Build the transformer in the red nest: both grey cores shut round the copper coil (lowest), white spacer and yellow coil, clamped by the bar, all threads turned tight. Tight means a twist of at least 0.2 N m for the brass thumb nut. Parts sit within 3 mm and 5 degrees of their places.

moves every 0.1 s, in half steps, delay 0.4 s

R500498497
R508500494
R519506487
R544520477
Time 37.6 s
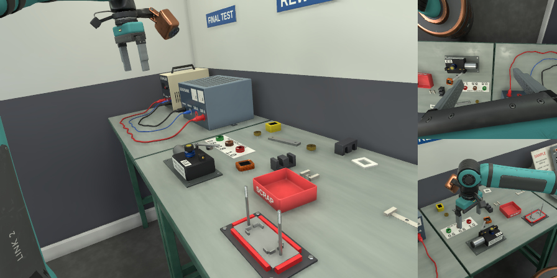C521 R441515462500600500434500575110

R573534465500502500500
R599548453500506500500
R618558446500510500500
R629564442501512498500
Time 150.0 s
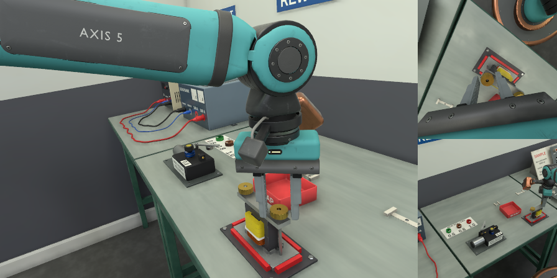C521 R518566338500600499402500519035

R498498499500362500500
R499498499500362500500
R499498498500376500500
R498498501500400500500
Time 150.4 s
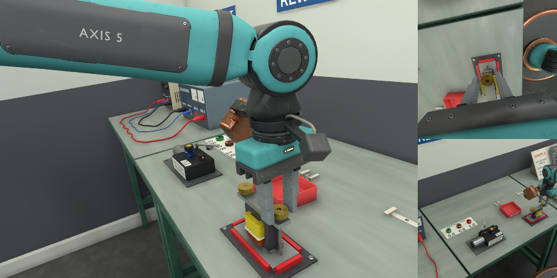C521 R518566338500600500419500441035

R498498500498432500464
R498498500498464500500
hold
hold
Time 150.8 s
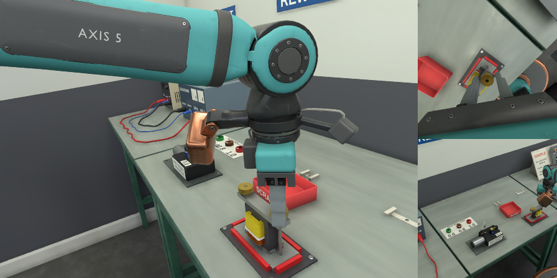C521 R518566338501600501483501401035

hold
R498498500500500500500
hold
hold
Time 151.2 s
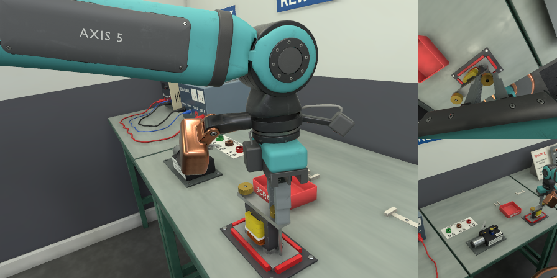C521 R518566338500600500505500400024

R498498500500544500500
R498498500500590500500
R498498500500624500500
R498498498502634500500
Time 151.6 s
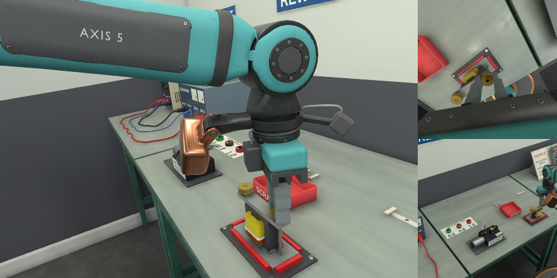C521 R518566338500600500505500400024

R499498498502638499500
R499498498500638500500
R499498499500638500500
R498498499501638498500
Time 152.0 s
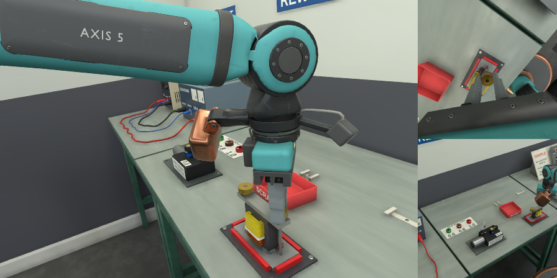C521 R518566338500600500457500410024

R498498499501638498500
R498498500500638500500
R498498500500638500500
R498498500500638500500
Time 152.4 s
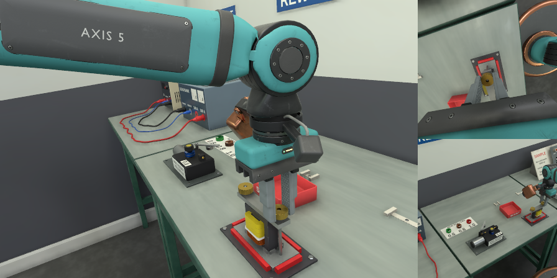C521 R518567338500600500405500469024

R499498498500638500500
R499498498500638500500
R499498499500638500500
R498498499500638500500
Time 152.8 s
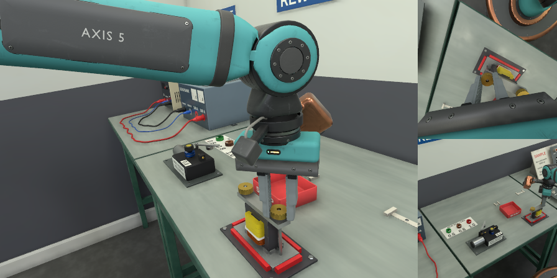C521 R518567338500600500412500548024

R498498499500638500500
R498498500500638500500
R498498500500638500500
R498498499500638500500
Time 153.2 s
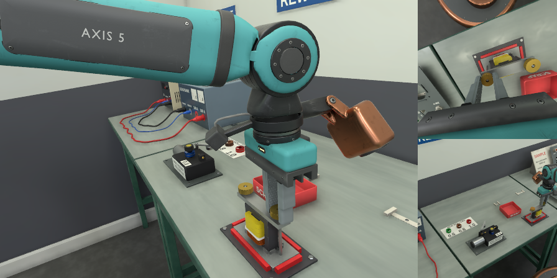C521 R518567338500600500475500597024

R499498498500638500500
R499498498500638500500
R498498499500638500500
R498498499500636500500
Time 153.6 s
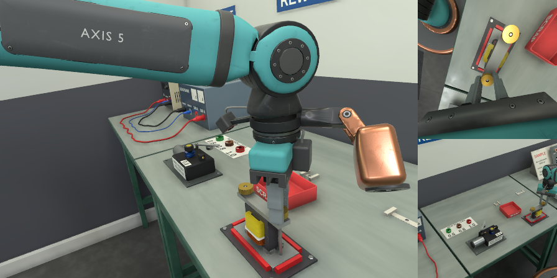C521 R518567338500600500553500585024

R498498499500636500500
R498498500500638500500
R498498500500638500500
R497498499500638500500
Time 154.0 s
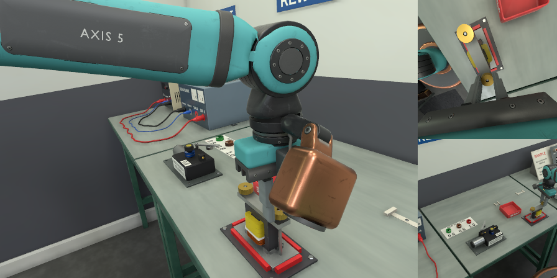C521 R518567338500600500598500520024

R499498498500626500500
R499498498500600500500
R498498499500566500511
R498498499500536500500
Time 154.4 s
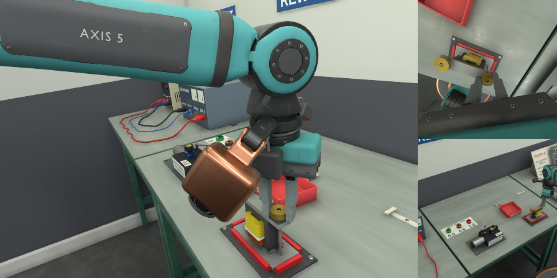C521 R518567338500600500582500443024

hold
hold
hold
hold
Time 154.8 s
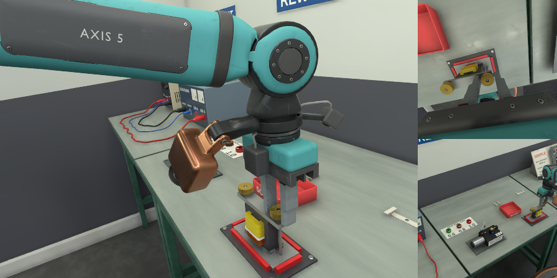C521 R518567338500600500540500408035

R498498499500454500500
R498498499500408500500
R498498499500374500500
R498498499500366500500
R499498499500364500500
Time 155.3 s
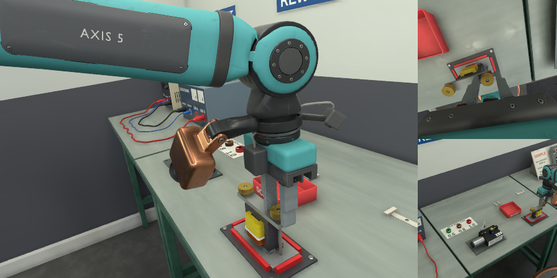C521 R518567338500600500536500407035

R500498500500362500500
R498498501500362500500
R498498500500362500500
R498498498500362498500
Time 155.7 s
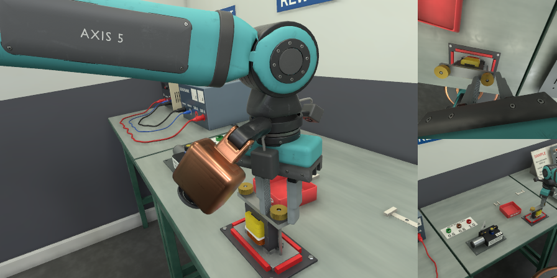C521 R518567338500600500583500444035

R498498498500362498500
R498498499501362498500
R498498499500362500500
R497498500500362500500
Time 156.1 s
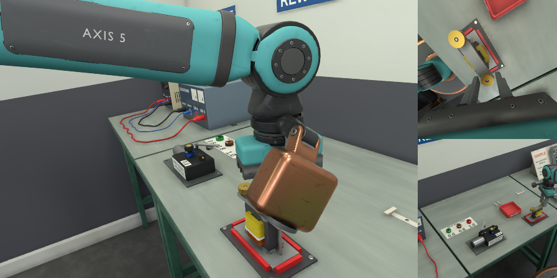C521 R518567338499600500598501521035

R499498498500362500500
R497498499502362499500
R498498498502362498500
R498498500502362498500
